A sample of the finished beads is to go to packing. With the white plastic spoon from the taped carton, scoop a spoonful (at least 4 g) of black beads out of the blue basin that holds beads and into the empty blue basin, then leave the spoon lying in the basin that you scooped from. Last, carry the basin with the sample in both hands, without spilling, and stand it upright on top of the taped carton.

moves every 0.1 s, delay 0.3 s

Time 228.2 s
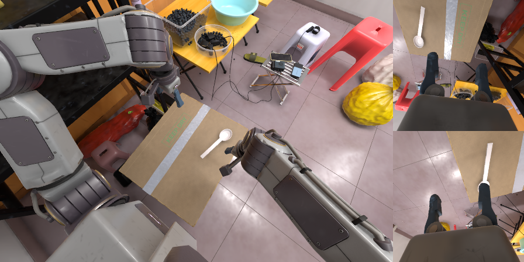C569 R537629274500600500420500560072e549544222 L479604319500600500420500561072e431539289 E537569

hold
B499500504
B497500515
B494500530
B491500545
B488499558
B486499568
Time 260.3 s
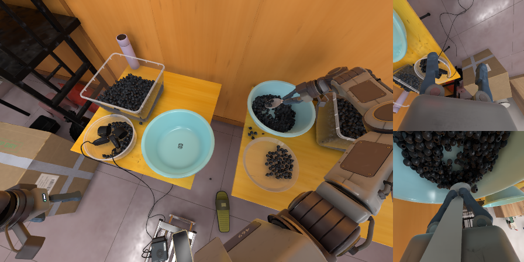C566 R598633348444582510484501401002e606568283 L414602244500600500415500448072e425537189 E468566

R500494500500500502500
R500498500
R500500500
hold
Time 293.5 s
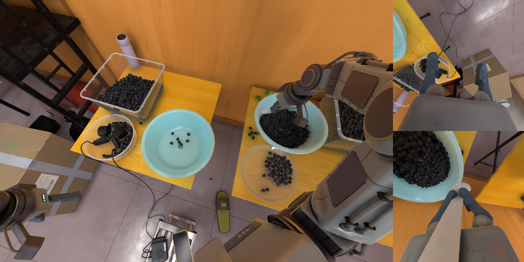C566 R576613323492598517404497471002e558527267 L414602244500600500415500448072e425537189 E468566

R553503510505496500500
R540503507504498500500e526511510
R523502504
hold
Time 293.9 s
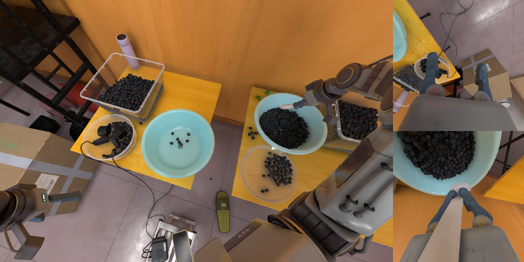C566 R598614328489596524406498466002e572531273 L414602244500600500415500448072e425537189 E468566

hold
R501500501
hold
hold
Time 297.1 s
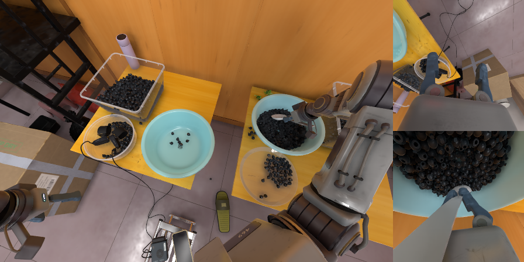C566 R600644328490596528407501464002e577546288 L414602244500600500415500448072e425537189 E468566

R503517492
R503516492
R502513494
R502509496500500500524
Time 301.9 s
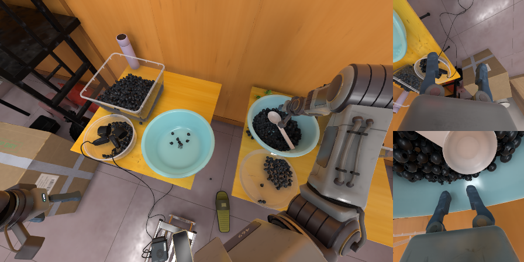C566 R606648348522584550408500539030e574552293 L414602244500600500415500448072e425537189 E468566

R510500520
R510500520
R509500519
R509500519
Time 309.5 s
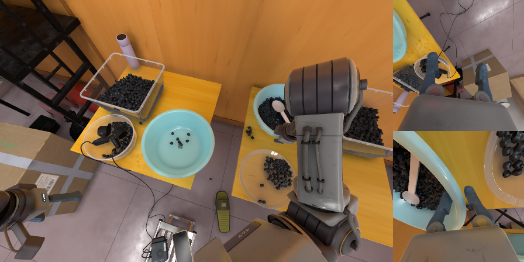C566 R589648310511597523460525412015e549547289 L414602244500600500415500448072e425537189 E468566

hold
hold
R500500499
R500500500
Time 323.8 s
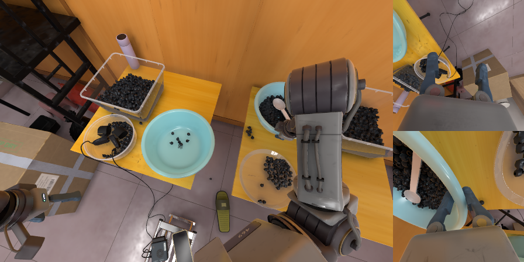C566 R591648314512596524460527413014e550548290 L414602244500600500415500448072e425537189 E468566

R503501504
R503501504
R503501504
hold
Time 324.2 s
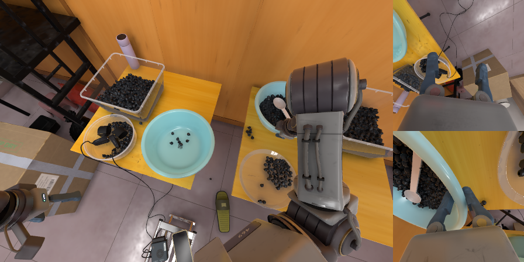C566 R592648315512596525460528413014e550548290 L414602244500600500415500448072e425537189 E468566

R501501501
hold
hold
hold
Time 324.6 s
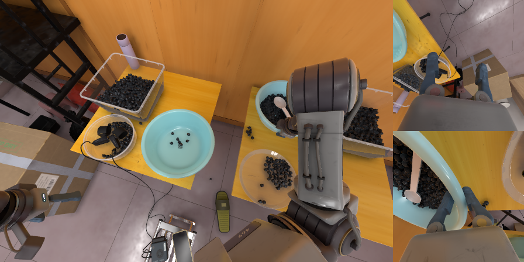C566 R593648316512596525460528413014e551548291 L414602244500600500415500448072e425537189 E468566

hold
hold
hold
hold
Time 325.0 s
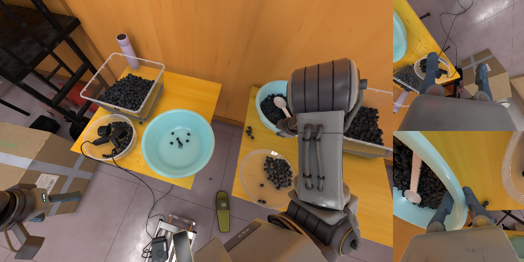C566 R593648316512596525460528413014e551548291 L414602244500600500415500448072e425537189 E468566

hold
hold
hold
hold
R500501500497500502509
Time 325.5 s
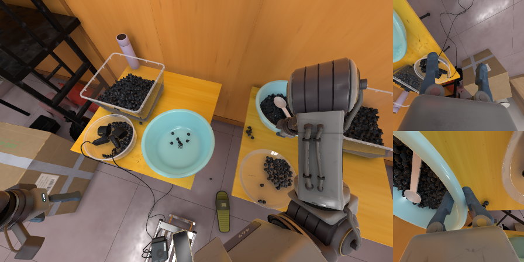C566 R593648316512596525460528413014e551548291 L414602244500600500415500448072e425537189 E468566

hold
R501501501497500502510
R501500501
R500500500500500500504
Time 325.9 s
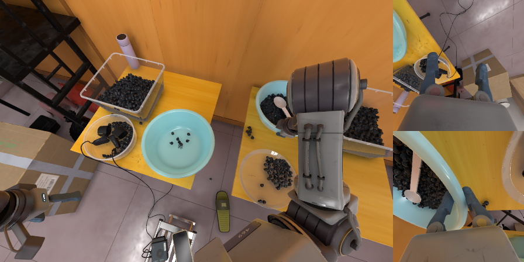C566 R593649316512597523460526412015e552548291 L414602244500600500415500448072e425537189 E468566

R500500500
R500500500500500500526
hold
hold
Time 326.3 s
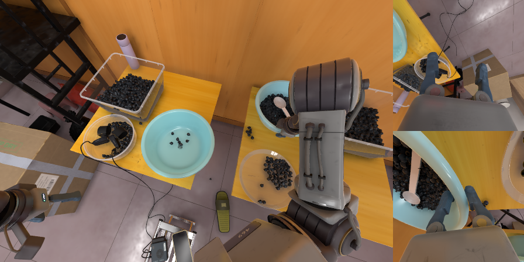C566 R593649316511597522460525412023e552548291 L414602244500600500415500448072e425537189 E468566

hold
hold
hold
R500499500
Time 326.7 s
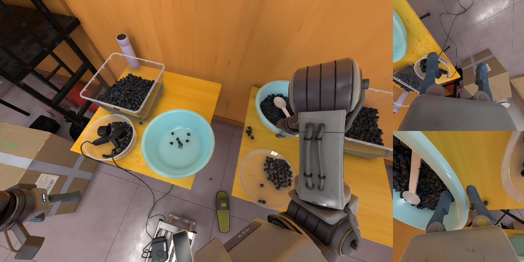C566 R593649316511597522460525412038e552548291 L414602244500600500415500448072e425537189 E468566

R499496499
R499491498
R497484495
R495477493500501500500
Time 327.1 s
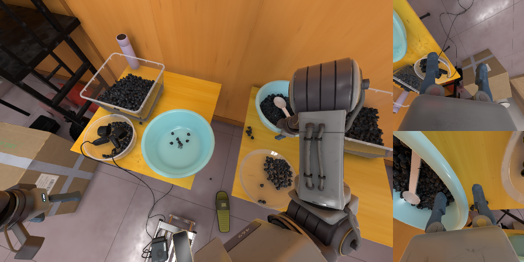C566 R593648316511597522460525412050e552548291 L414602244500600500415500448072e425537189 E468566

R490473491498504501500
R485472489496508503514
R480475488494512504500e480484478
R477479488493514505500
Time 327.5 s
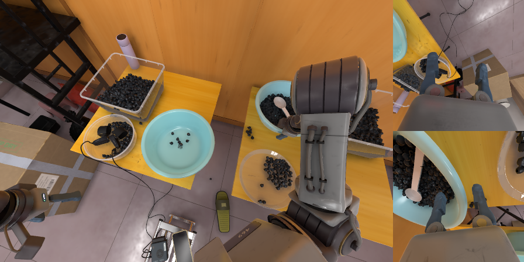C566 R592643314511597522459525412050e549543286 L414602244500600500415500448072e425537189 E468566

R479485489493513505500
R483490492495510504500
R490494495496507502500
R495497498498503501500
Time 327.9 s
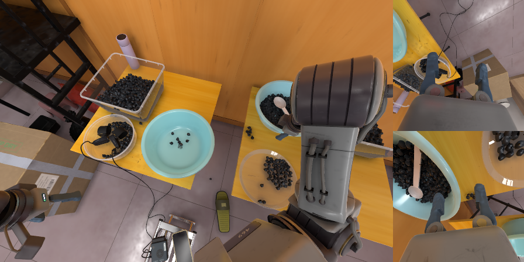C566 R586635311509598515447518417064e543538279 L414602244500600500415500448072e425537189 E468566

hold
hold
hold
hold
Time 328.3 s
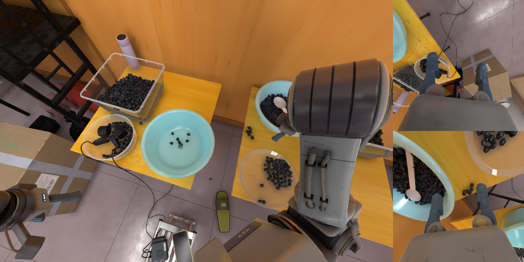C566 R582633309508599511441513420064e542537277 L414602244500600500415500448072e425537189 E468566

hold
hold
R498502502500498499460
R496503504500496497460
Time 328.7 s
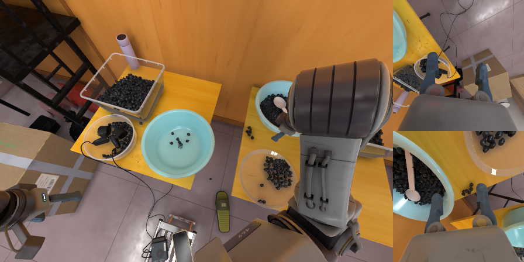C566 R582633309507599511441513420064e542537277 L414602244500600500415500448072e425537189 E468566

R491506508499491493460
R488508511498487490460
R485510514498484487466
R483511515498482486500
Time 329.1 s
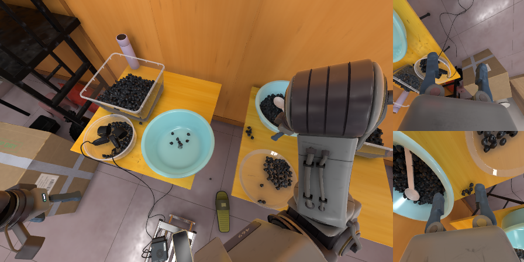C566 R581634310510599511445514418050e540539278 L414602244500600500415500448072e425537189 E468566

R482511516498482486500
R482512515498481486500
R482512516498481486500e477516495
R483512516498481486500e482513495
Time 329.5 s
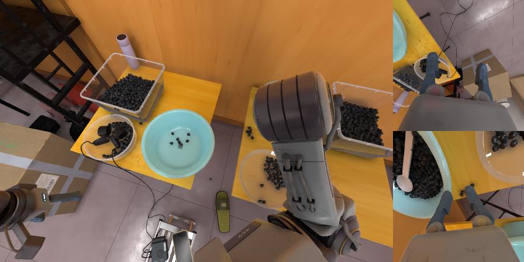C566 R576637315523597511464519409016e530545277 L414602244500600500415500448072e425537189 E468566

R483513517498482486500e486512496
R484515517498482486500e487514499
R485521518498484487500e491516505
R487527517498486489500e496518511
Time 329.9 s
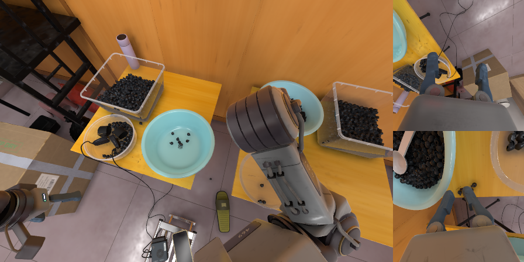C566 R570641320535593515487520403016e523550276 L414602244500600500415500448072e425537189 E468566

R491531516499489492500e502519517
R496532514500493495500e507519520
R499527511500496497500e506517517
R501520507
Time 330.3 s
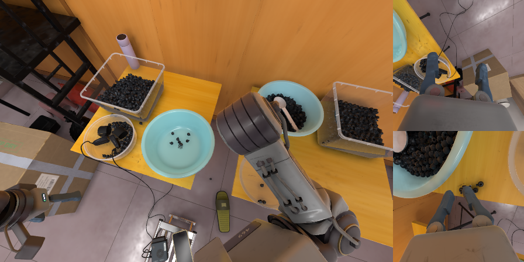C566 R566649326544588519506518402016e521556279 L414602244500600500415500448072e425537189 E468566

R501512504
hold
hold
hold
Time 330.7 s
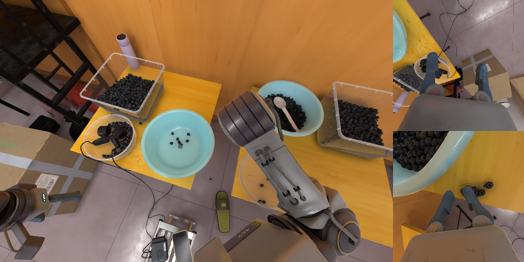C566 R566656329546587520510518402016e522561284 L414602244500600500415500448072e425537189 E468566

hold
hold
hold
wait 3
R501500500
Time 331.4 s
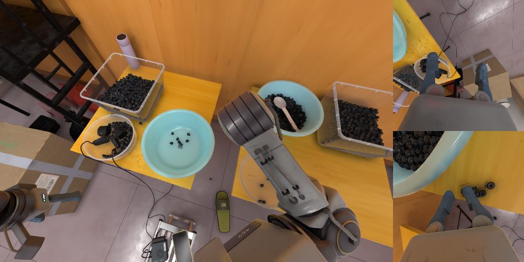C566 R572657328546587520509518402016e528561284 L420602245500600500414500448072e430537189 E468566

R503501501
R506503502
R509505503
R509507503
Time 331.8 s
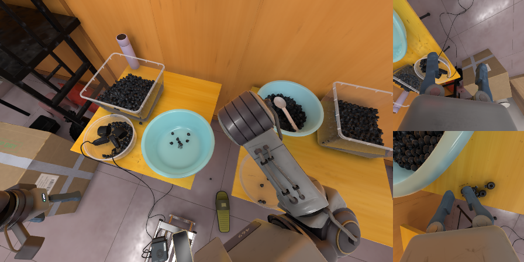C566 R572657328546587520509518402016e529561284 L420602245500600500414500448072e430537189 E468566

R509508503501499500500
R506508503
R504508502
R501508501
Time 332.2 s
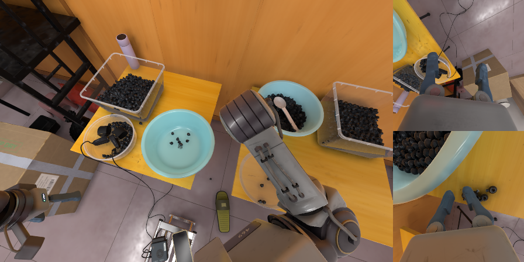C566 R575659329546587520509518402016e530563286 L420602245500600500414500448072e430537189 E468566

R499507500
R498505500
R497504500
R497503500
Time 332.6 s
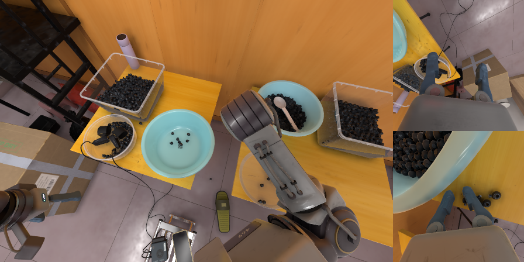C566 R576661330546586521509519402016e530565287 L420602245500600500414500448072e430537189 E468566

R497504500
hold
R498504499500500500500
hold
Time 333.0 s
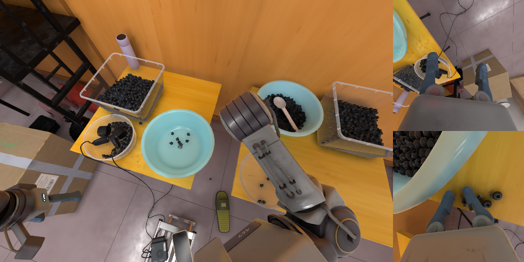C566 R569662330546586522510519402016e524565287 L414602244500600500415500448072e425537189 E468566

R500504499501500498500
R502504500502499497500
R504503500502499495500
R506503499503498494500
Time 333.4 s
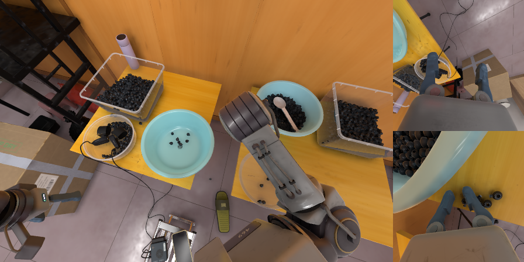C566 R569662330546586521511519402016e524566287 L414602244500600500415500448072e424537189 E468566

R508503499503498493500
R508503497503499493500
R507502495503499494500e496506499
R506499494503500495500e499502500
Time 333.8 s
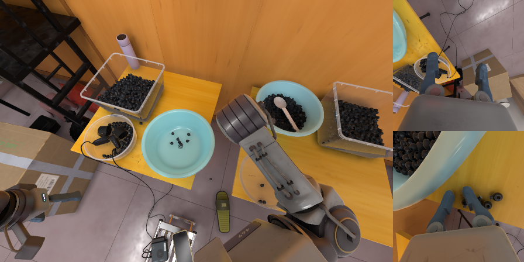C566 R571662330551583524513520403016e522568286 L414602244500600500415500448072e425537189 E468566

R506499493503500496500e501497500
R506499491503501497500e502498501
R505500490502502498500e502498501
R505500490502504498500e503498502
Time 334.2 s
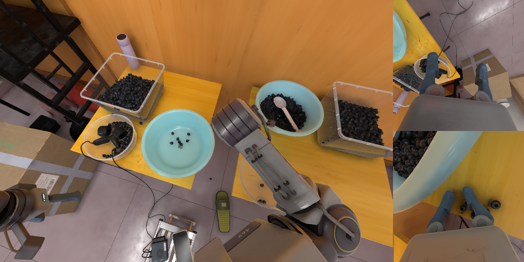C566 R573663329556578527515522404016e521569286 L414602244500600500415500448072e425537189 E468566

R504500491501506499500e505497503
R505500491501508499500e505497503
R505500490500509499500
R505500489500510499500
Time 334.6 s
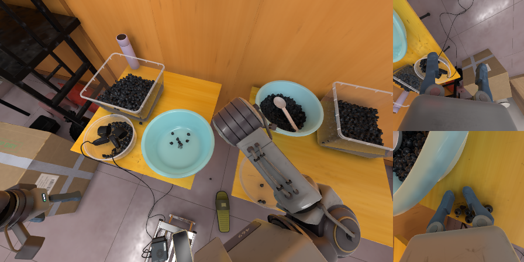C566 R575663326559576528513524404016e522569287 L414602244500600500415500448072e425537189 E468566

R505500489500511499500
R505500490500511499500
R505500491500511499500
R504500493500509499500
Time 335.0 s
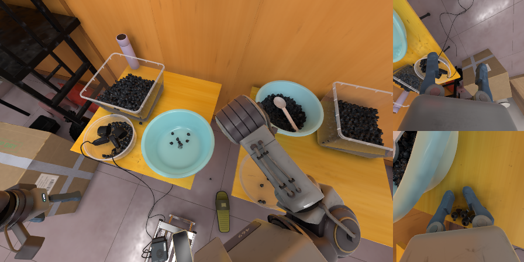C566 R576662323562575522504525403016e523568287 L414602244500600500415500448072e425537189 E468566

R502500494
R501499496499503500500
R500497498
R498493500499500501500
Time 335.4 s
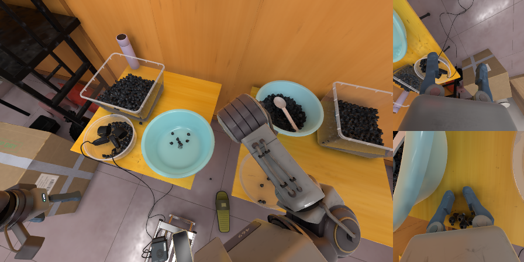C566 R578662320565575515493525403016e524568288 L414602244500600500415500448072e425537189 E468566

R496490502499499501500
R493487503499497502500
R491486503498496503500
R491488503498496503500
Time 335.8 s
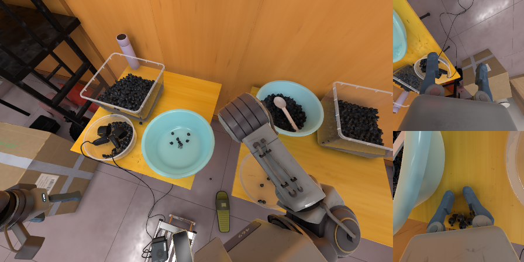C566 R578661319565575513491524403016e524566287 L414602244500600500415500448072e425537189 E468566

R492491503498497503500
R495495502
hold
R499499500
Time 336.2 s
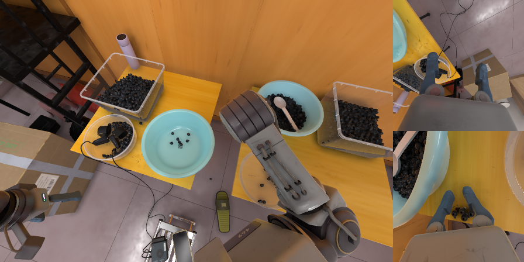C566 R575657320562577514495522403016e524561285 L414602244500600500415500448072e425537189 E468566

hold
hold
hold
hold
hold
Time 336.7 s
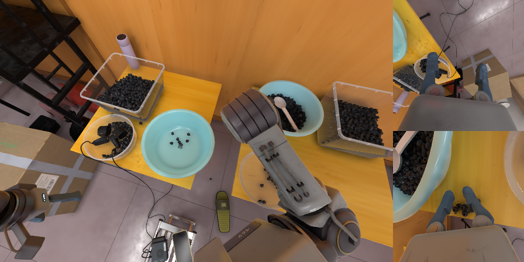C566 R574656320561578514495521402016e524561285 L414602244500600500415500448072e425537189 E468566

hold
R500501502500499500500
R499502505500497501500
R498504509499494502500
R496505513499492503500
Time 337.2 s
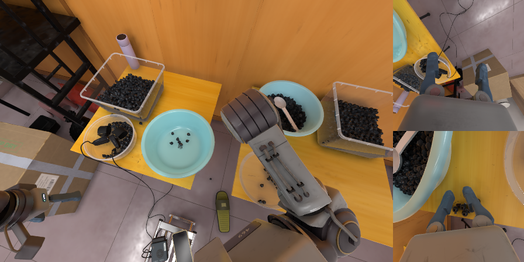C566 R574656320561578514495521402016e524561285 L414602244500600500415500448072e425537189 E468566

R496507516499491503500
R495508517500490503500
R496508516500490503500
R496508514500491503500
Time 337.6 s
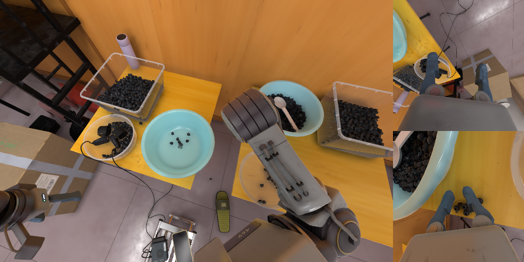C566 R573657323558580517501520402016e525562286 L414602244500600500415500448072e425537189 E468566

R497508511500493503500
R498508508
R499508504500498501500
R499507502
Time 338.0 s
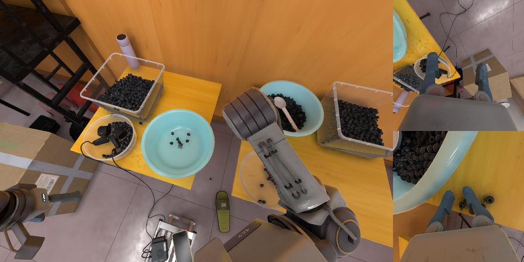C566 R572660328553581523510520403016e526564288 L414602244500600500415500448072e425537189 E468566

R499506500
R500505500
R500504500
R500504500
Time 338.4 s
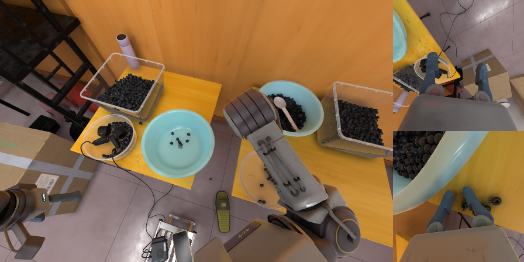C566 R571662330552582524513520403016e526566289 L414602244500600500415500448072e425537189 E468566

hold
hold
hold
hold
hold
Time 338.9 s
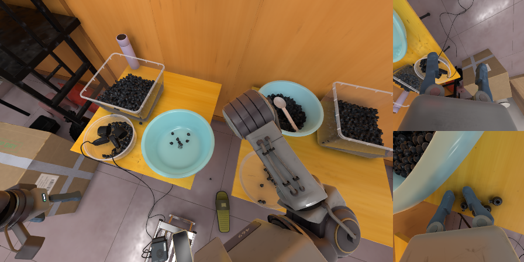C566 R571663330552582524513520403016e526566289 L414602244500600500415500448072e425537189 E468566

hold
hold
hold
hold
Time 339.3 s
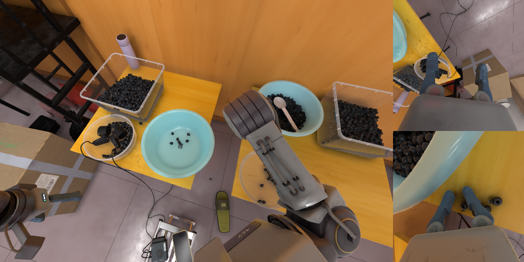C566 R571663330552582524513520403016e526566289 L414602244500600500415500448072e425537189 E468566

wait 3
R500503500
R500502501500499500500
R499501501500499499500
R498500502501499498500
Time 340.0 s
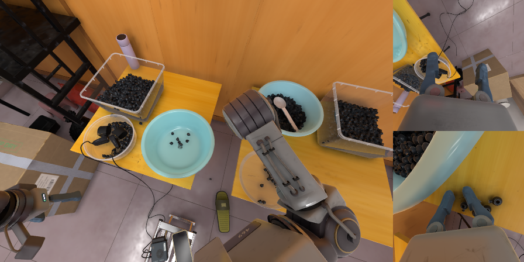C566 R571663330552582524513520403016e526566289 L414602244500600500415500448072e425537189 E468566

R496499502
R495499502501500498500
R494499502
R494499501
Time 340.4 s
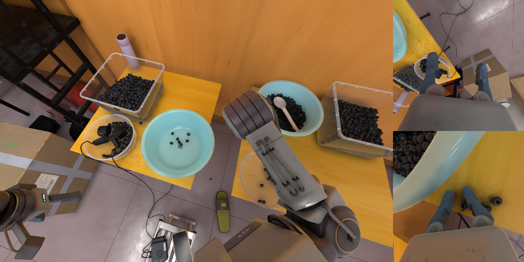C566 R577663329553581524513520403017e531566288 L420602245500600500414500448072e430537189 E468566

R494500501
R494500500
R494501500
R494501500
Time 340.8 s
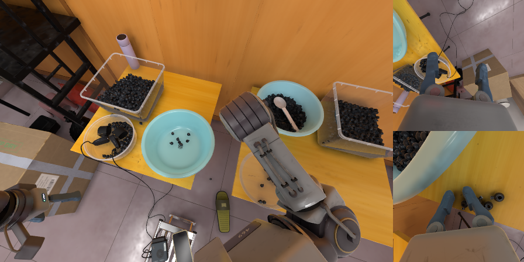C566 R569663331554580525514520403016e524567288 L414602244500600500415500448072e425537189 E468566

R495501501
R496501501
R498502500
R500503500
